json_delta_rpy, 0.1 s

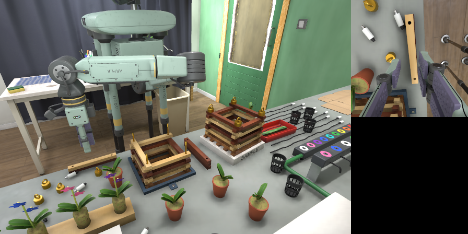R 489 -311 99, 0 1 -100, -99 11 0, 28. Base. Camera 1097 -297 471, -79 41 -46, 47 88 -1

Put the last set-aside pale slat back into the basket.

{"arm": {"position": {"x": -1.0, "y": -1.7, "z": -5.6}, "rotation": {"roll": 0.0, "pitch": -0.5, "yaw": 0.6}}}
